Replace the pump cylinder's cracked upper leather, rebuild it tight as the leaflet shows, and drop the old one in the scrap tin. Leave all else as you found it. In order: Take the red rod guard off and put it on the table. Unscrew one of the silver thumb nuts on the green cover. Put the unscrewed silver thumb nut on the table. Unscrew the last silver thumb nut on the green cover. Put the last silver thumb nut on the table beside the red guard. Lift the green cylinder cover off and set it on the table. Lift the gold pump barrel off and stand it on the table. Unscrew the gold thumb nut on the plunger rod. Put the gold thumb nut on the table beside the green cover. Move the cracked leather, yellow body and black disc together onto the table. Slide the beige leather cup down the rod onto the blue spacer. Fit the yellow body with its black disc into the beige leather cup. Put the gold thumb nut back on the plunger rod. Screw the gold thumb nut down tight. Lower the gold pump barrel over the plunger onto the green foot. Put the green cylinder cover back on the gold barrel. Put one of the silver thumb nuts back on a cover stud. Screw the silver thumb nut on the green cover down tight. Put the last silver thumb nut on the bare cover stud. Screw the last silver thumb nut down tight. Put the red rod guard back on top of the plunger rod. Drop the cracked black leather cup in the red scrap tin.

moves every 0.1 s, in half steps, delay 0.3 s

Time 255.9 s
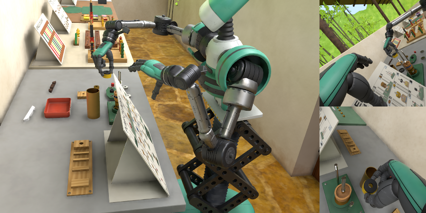C527 R453626575521596482435499424020t515522625i515570626m506543569r490541562l479540556e512592667 L496605496460580546553560440096t515512623i521394624m504394625r487393622l472396602e564654468

R542482482t500504499i500496499l500501499
R522512491t500503499m500500501r500500501l500500501
R506522497t500503499i501497499m500500502r500499502
R500514500t500502500m500500503r500499503l501499502
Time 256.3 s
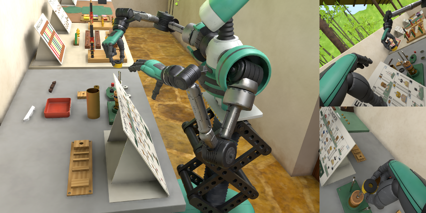C527 R465615570521596482435499424020t515522625i515570626m506543567r490542559l478541553e513589668 L496605496460580546553560440096t515512623i521394624m504394625r487393622l472396602e564654468

Ri500498500m500500503l501499502
Rr500500502
Rm500500502r500500502l500500502
hold
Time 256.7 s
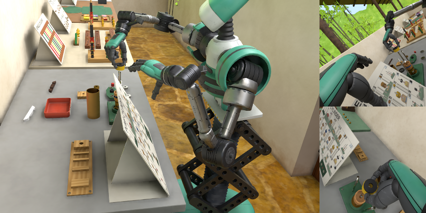C527 R465618570521596482435500424021t514521625i515570625m506543570r490541562l479540556e513590669 L496605496461580546553560440096t515512623i521394624m504394625r487393622l472396602e564654468

R500500500t500502500
R499502499496500493500m500500501r500500501
R496504499493500488500i500498500
R496512499
R499522499
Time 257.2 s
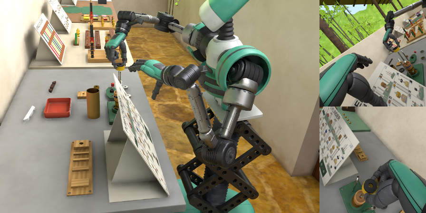C527 R465618569522596481435500424021t514521625i515571626m507543571r490541564l479540558e513590669 L496605496460580546553560440096t515512623i521394624m504394625r487393622l472396602e564654468

R501534499l500500501
R501544501
R500552500m500500501e503508503
R500556500
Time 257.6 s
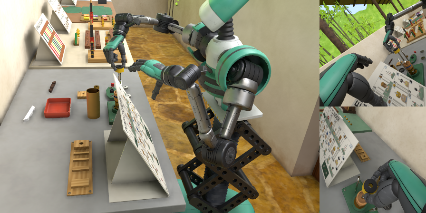C527 R465622569526594478435501424021t514521625i515571626m507543572r490541564l479540558e513592669 L496605496460580546553560440096t515512623i521394624m504394625r487393622l472396602e564654468

R500554500
R501550501
R500540500
R500534500
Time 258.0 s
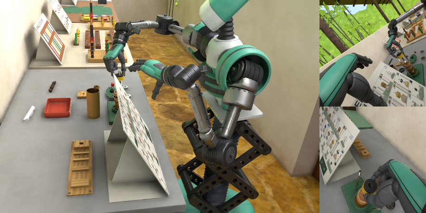C527 R465633569527594479436501424021t514521625i515571626m507543572r490541564l478540559e514595669 L496605496460580546553560440096t515512623i521394624m504394625r487393622l472396602e564654468

R500530500
R500530500
R500528500
R500526500
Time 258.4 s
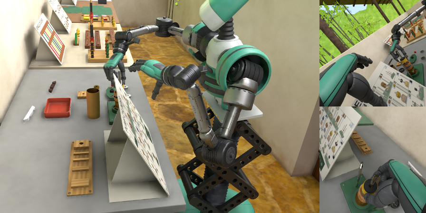C527 R465642569527594478435501424021t514521625i515571626m507543573r490541564l478540559e514598670 L496605496460580546553560440096t515512623i521394624m504394625r487393622l472396602e564654468

R500516500
hold
hold
Rt500501500i500499500
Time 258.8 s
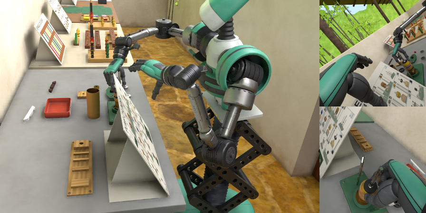C527 R465648569527594478436501424021t515521625i515571626m507543573r490541564l478540559e514599670 L496605496460580546553560440096t515512623i521394624m504394625r487393622l472396602e564654468

Rt500501500i500500501
Rt500499500i500501500
Rt500498500i500502500
Rt500497500i500503500
Rt500497500i500504500
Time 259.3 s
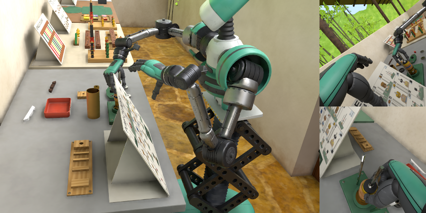C527 R465648569526594478435500424022t515520625i515570626m507543573r490541564l478540559e514599670 L496605496460580546553560440096t515512623i521394624m504394625r487393622l472396602e564654468

Rt500491499i500511499r500500501
Rt500491499i500512499m500500501l500500501
Rt500495499i500507499
Rt500501500i500501500r500500501
R500486500i500498500
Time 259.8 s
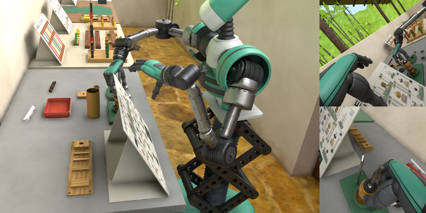C527 R465648569526594478435501424035t515512624i515580625m507543573r490541565l478540559e514599670 L496605496460580546553560440096t515512623i521394624m504394625r487393622l472396602e564654468

R500466500
R500448500
R503438500e499474499
R503434500
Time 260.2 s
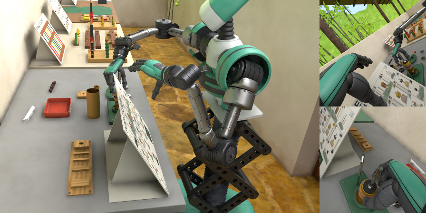C527 R465645569526594478435501424034t515513624i515581625m507543574r490541566l478540560e514599670 L496605496460580546553560440096t515512623i521394624m504394625r487393622l472396602e564654468

R500434500
R500436500
R500440500
R500448500
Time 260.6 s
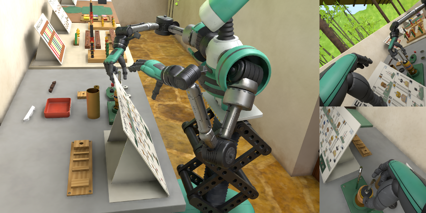C527 R465631569526594478435500424034t515513624i515581625m507543574r490541566l478540560e514594670 L496605496460580546553560440096t515512623i521394624m504394625r487393622l472396602e564654468

R500460500
R501476499
R500488500
hold
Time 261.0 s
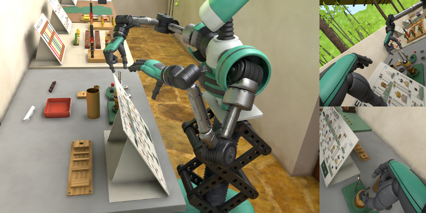C527 R465620569526594478435501424034t515513624i515581625m507543574r490541566l478540560e513591669 L496605496460580546553560440096t515512623i521394624m504394625r487393622l472396602e564654468

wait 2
Ri500501500m500500501
Rt500494501i501507501m499501512
Rt500485501i505516501m498515535
Rt500479499i506518500m499537546
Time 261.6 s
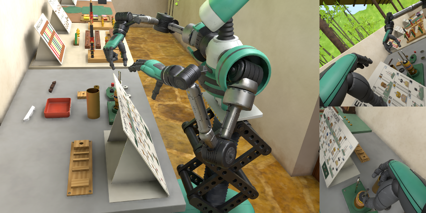C527 R465619569526594478435501424034t515513624i515581625m507543574r490541566l478540560e513591668 L496605496460580546553560440096t515512623i521394624m504394625r487393622l472396602e564654468

Rt500482498i506516498m501557536
Ri504510498m502547516
Rm501528502
hold
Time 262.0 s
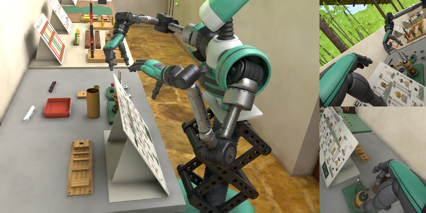C527 R465619569526594478435501424082t515492624i521601625m505578623r490541566l478540560e513591668 L496605496460580546553560440096t515512623i521394624m504394625r487393622l472396602e564654468

hold
hold
hold
hold
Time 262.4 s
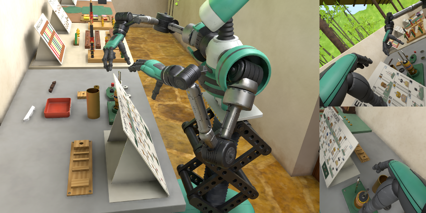C527 R465619569526594478435501424096t515488623i523606624m506606625r490541566l478540560e513591668 L496605496460580546553560440096t515512623i521394624m504394625r487393622l472396602e564654468

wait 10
R488512524501498501500t500508501i500492501m500495500
R473528549503496506500t500514501i500487501m500489500
R463540569506494508500t500514501i500486501m500487501
R456546582507492510500t500512500i500488500m500487500e522510521
R452550586507492510500t500512500i500488500m500488500
R453550585509492511500t500513500i500489500m500488500
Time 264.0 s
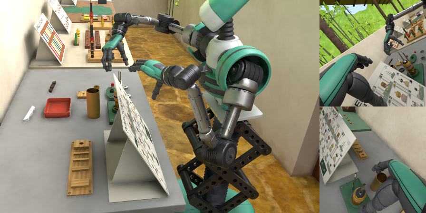C527 R461623576524595480437500422083t515499624i523595625m506598625r490541566l478540560e516593671 L496605496460580546553560440096t515512623i521394624m504394625r487393622l472396602e564654468

R455552584509492511500t500505500i500494500m500488500
R453552585506492511500t500503500i500495500m500495500
R453554585506492511500t500502500i500496500m500496500
R453554585509494511500t500503500
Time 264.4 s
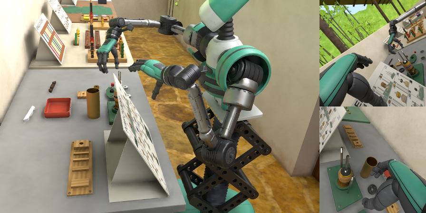C527 R450634595518598488442500419053t515514625i523581625m506582625r490541566l478540560e520596675 L496605496460580546553560440096t515512623i521394624m504394625r487393622l472396602e564654468

R456556582509494511500t500505499i500497499m500496499
R457558581506492511500t501517497i500491499m500491498r500500498l501500498e499508499
R456560579506492511500t500501500i501500500m500501500r500499500l501500500
R456560576506494511500t500496501m500503501
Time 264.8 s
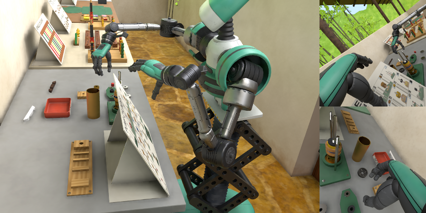C527 R440646614511599493446500416045t515516625i523576625m506577625r490541566l478540560e521600676 L496605496460580546553560440096t515512623i521394624m504394625r487393622l472396602e564654468

R463558566505494510500
R472554553503496508500i500502500
R481544535503498506500
R491534519503498503500
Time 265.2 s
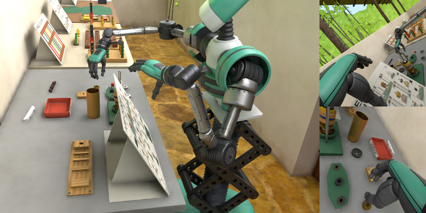C527 R430659631504600498451500413041t515520624i524575625m506576625r490540566l479539559e518603673 L496605496460580546553560440096t515512623i521394624m504394625r487393622l472396602e564654468

R496518507
R499506501501500501500
hold
hold
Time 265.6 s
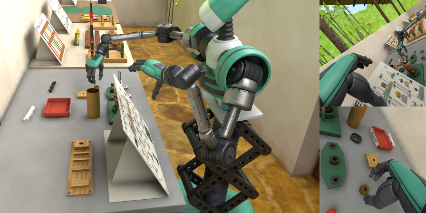C527 R427669638501600499453500412043t515518625i524576625m506576625r490540566l479539559e516606671 L496605496460580546553560440096t515512623i521394624m504394625r487393622l472396602e564654468

R501516501
R499532501
R499534501
R500526500
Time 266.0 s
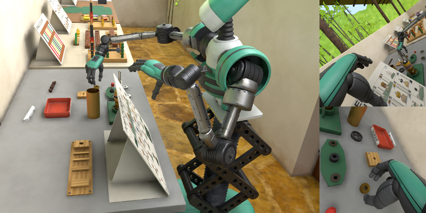C527 R427669638501600500453500412043t515518625i524576625m506576625r490540566l479539559e516606671 L496605496460580546553560440096t515512623i521394624m504394625r487393622l472396602e564654468

R501514499
hold
hold
hold
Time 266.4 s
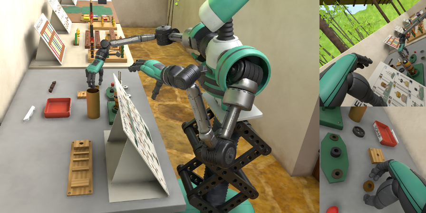C527 R426676638501600500453500412043t515518625i524576625m506576625r490540566l479539559e515609670 L496605496460580546553560440096t515512623i521394624m504394625r487393622l472396602e564654468

Rt500506500i500495500m500495500
hold
Rt500506500m500495500
Rt500505500i500496500m500495500
Rt500505500i500496500m500495500
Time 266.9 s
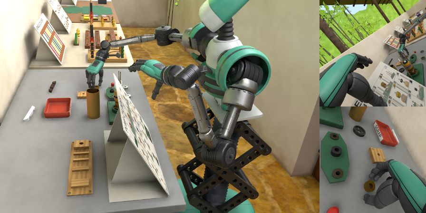C527 R427676638501600500453500412035t515522625i524572625m506572625r490540566l479540559e516609670 L496605496460580546553560440096t515512623i521394624m504394625r487393622l472396602e564654468

Rt500505500i500496500m500495500
Rt500505500i500496500m500495500
Rt500500499i500496500m500500499
Rt500503499i500499500m500498499
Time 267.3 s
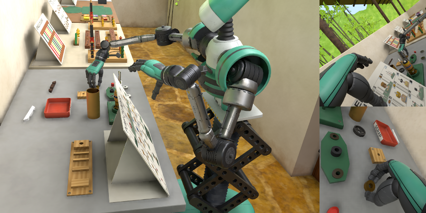C527 R427676638501600500453500412025t515527625i524568625m506567626r490540566l479540559e516609670 L496605496460580546553560440096t515512623i521394624m504394625r487393622l472396602e564654468

Rt501509497i499498499m500496498r500501499l500500499
R500486500t501515496i499496498m500493498r500500497l500500497
R500466500t501512498i499496499m500495499
R507444490499498501500t500510498r500500497l500500497e510474512
R516424474500494500500m500494498r500500497
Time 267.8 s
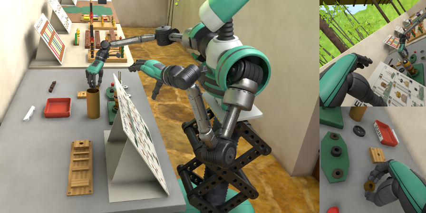C527 R427676638501600500453500412023t515528624i524567625m506566625r490540565l479540559e516608671 L496605496460580546553560440096t515512623i521394624m504394625r487393622l472396602e564654468

R526416458500490500500i499495499l501501498
R532418445500488500500r500500497l501501498
R536420438500486500500t501511497i499494499m500493498l500501498
R537422434500484500500t501512496i499494498m500493497r499500497l500500498
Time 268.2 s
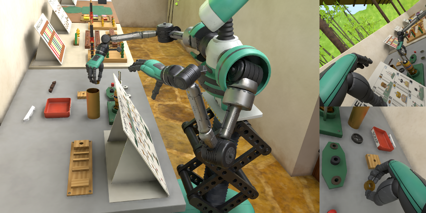C527 R429663634500600500456500410023t515529624i524567625m506566626r491540561l479540555e518603674 L496605496460580546553560440096t515512623i521394624m504394625r487393622l472396602e564654468

R542426429499484499500t501514496i499493498m500492497r499501498l500500498
R543430428500484497500e497478497
R541434427500484497500r500501499l500501499
R543434425500484500500r500501499l500501499
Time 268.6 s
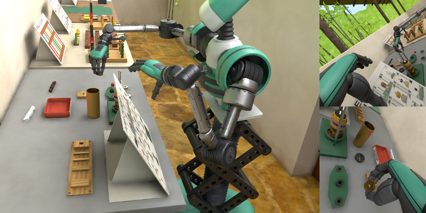C527 R436646620499600500465500406022t515529624i524566625m506566625r490540558l479541553e520599675 L496605496461580546553560440096t515512623i521394624m504394625r487393622l472396602e564654468

R544436424500484500500
R544438424499482499500
R544442421499482499500r500502499
R546446419500482500500e475474474
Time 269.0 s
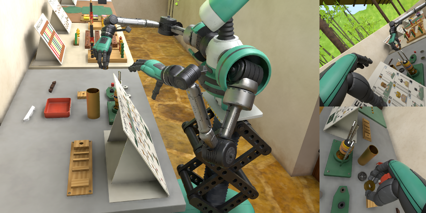C527 R446631604500600500477500403022t515529624i524566625m506566625r490541557l478542551e517595673 L496605496460580546553560440096t515512623i521394624m504394625r487393622l472396602e564654468

R547450418500482500500
R548454416499482499500
R546472422499482499500
R537492434500486500500
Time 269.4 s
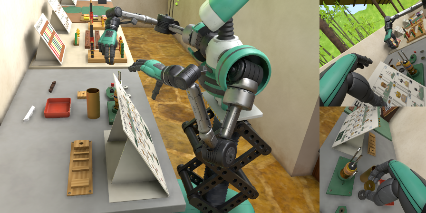C527 R455619587500600500490500401022t515529624i524566625m506566625r490543556l478542551e512590667 L496605496460580546553560440096t515512623i521394624m504394625r487393622l472396602e564654468

R527514454500490500500
R513526477
R504524493
R501514501
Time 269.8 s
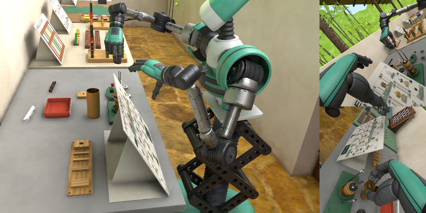C527 R465615571500600500502500400022t515529624i524566625m506566625r490543556l478542551e507589661 L496605496460580546553560440096t515512623i521394624m504394625r487393622l472396602e564654468

hold
hold
hold
R499500499
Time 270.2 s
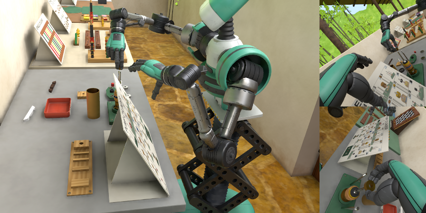C527 R466619569500600500503500400022t515529624i524566625m506566625r490543556l478542551e507591661 L496605496460580546553560440096t515512623i521394624m504394625r487393622l472396602e564654468

R499504499499500499500
R499512499e499498499
R500518500
R503526500
R501534499
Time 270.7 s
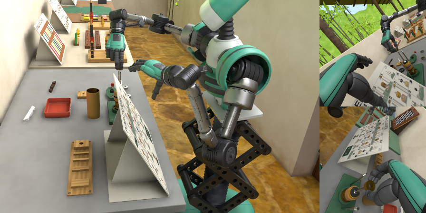C527 R465620569501600499503499400022t515529624i524566625m506566625r490543556l478542551e507591661 L496605496460580546553560440096t515512623i521394624m504394625r487393622l472396602e564654468

R500544500
R500550500
R500550500
R500546500
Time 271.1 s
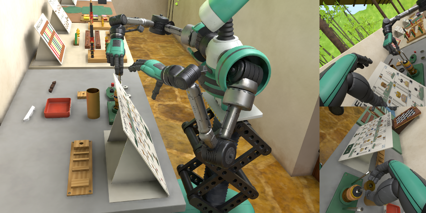C527 R465628569501600499503499400022t515529624i524566625m506566625r490543556l478542551e507593662 L496605496460580546553560440096t515512623i521394624m504394625r487393622l472396602e564654468

R501536501
R501528501e501502501
R500524500
R501520499
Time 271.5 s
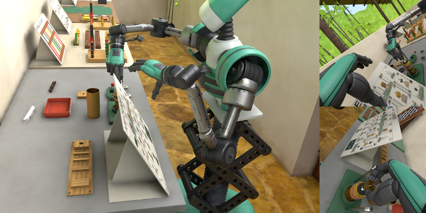C527 R466638569501600499503499400022t515529624i524566625m506566625r490543556l478542551e508597663 L496605496460580546553560440096t515512623i521394624m504394625r487393622l472396602e564654468

R501512499
hold
hold
R500500500503540500500
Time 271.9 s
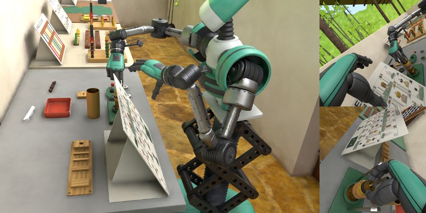C527 R466642569501600499503499400022t515529624i524566625m506566625r490543556l478542551e508598663 L496605496460580546553560440096t515512623i521394624m504394625r487393622l472396602e564654468

R500500500503580500500
R501500501501592501500
R501500501500592500500
R500502500500594500500
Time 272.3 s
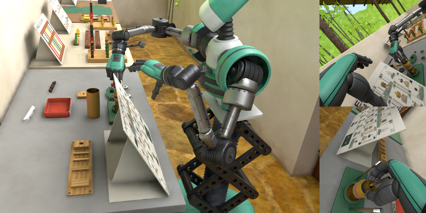C527 R465642569501600500474501403022t515529624i524566625m506566625r490543556l478542551e510596666 L496605496460580546553560440096t515512623i521394624m504394625r487393622l472396602e564654468

R499500499500598500500e481484477
R499500499500602500500
R497502500501600499500
R497500500503572500500e465486453
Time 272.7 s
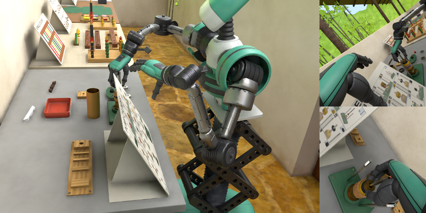C527 R466642569501600499418500442022t515529624i524566625m506566625r490543556l478542551e510593666 L496605496460580546553560440096t515512623i521394624m504394625r487393622l472396602e564654468

R500500500501532501500
hold
Rt501512497i499495499m500494498
hold
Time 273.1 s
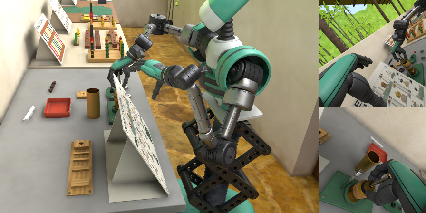C527 R465642569500600499401500490022t515529624i524566625m506566625r490543556l478542551e504591658 L496605496460580546553560440096t515512623i521394624m504394625r487393622l472396602e564654468

Rt501505499i500498499m500497499
Rt500499500i500500499m500501500
Ri500501500
Rt500499500i500502500m500502500
Rt500499500i500503501m500503500
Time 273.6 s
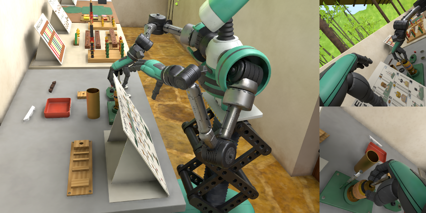C527 R466642569500600499401500490023t515528624i524566625m506566625r490543556l478542551e504591657 L496605496460580546553560440096t515512623i521394624m504394625r487393622l472396602e564654468

Rt500499500
Rt500499500i499500500
R500500500500500500500i500499500
hold
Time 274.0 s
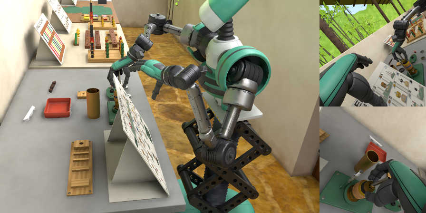C527 R466642569500600499401500490029t515525625i524569625m506569625r490543556l478542551e504591657 L496605496460580546553560440096t515512623i521394624m504394625r487393622l472396602e564654468

Rt500500499
R500492500
R501482501t500501499
R501478501
R500480500t500500501r500499502l500499501
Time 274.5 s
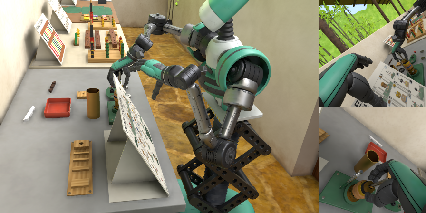C527 R466642569500600500401500490030t515524624i524568625m506570625r490543556l478542551e504590657 L496605496460580546553560440096t515512623i521394624m504394625r487393622l472396602e564654468

R500486500500468500500t500499501i500501500r500497503l500499503
R500494500500424500500r500498506l500499503
R501498501500402500500r500499504l501499506e540512551
R500500503499400501500
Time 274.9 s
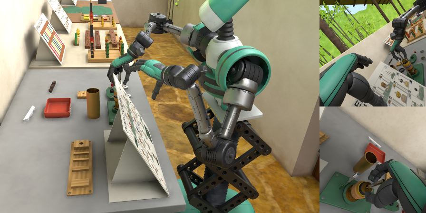C527 R466638569500600499401500487030t515524624i524568625m506570625r490542557l478541552e505590659 L496605496460580546553560440096t515512623i521394624m504394625r487393622l472396602e564654468

R500498500497402500500r500500502l500499504
R500498500497404500500r500500502
R499498499497404500500r500500502
R497500500497402500500r500500502e478514477
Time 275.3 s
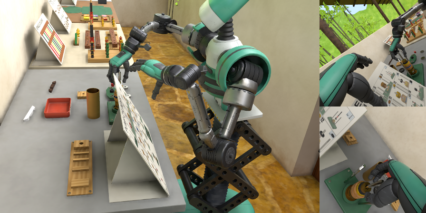C527 R466638569501600501432501426031t515524625i524569625m506570625r490540562l479540558e511593667 L496605496460580546553560440096t515512623i521394624m504394625r487393622l472396602e564654468

R500498500497408500500r500500502l501500501
R501498499497444500500
Rr500500501
R503500500499498499500
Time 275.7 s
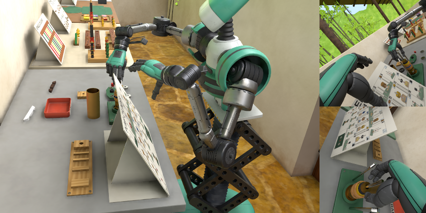C527 R465638569500600501497501400031t515524625i524569625m506570625r490540564l478539559e507596663 L496605496460580546553560440096t515512623i521394624m504394625r487393622l472396602e564654468

R500498500
R500498500500500500500
R500500500t500504500i500497500m500497500
Rt500506500i500495500m500495500
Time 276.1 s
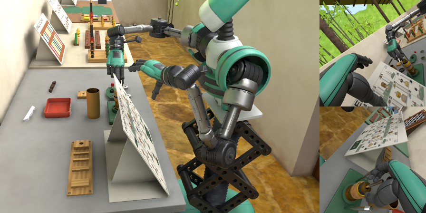C527 R466637569500600499513499401031t515524625i524569625m506570625r490540566l479539560e506597662 L496605496460580546553560440096t515512623i521394624m504394625r487393622l472396602e564654468

Ri500495500m500495500
Rt500505500i500495500m500495500
Rt501505498i499497499m500498499l500500499
Rt502520493i498490497m500491496r500500498l500500498
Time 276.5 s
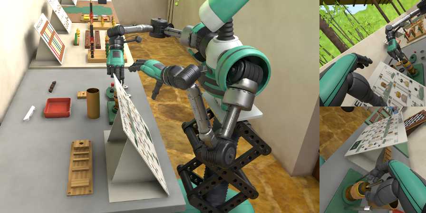C527 R466637569500600499514499401023t515528625i524566625m506566625r490540566l479539560e506597662 L496605496460580546553560440096t515512623i521394624m504394625r487393622l472396602e564654468

R500502500t500505498i499497499m500497499r499500500l500500499
R501514499t501515495i499492498m500492497r500500498l500500499
R501524499500510500500t503521490i498488495m499490495r500500497l500500497
R501520499501546499500i499489496m499490496
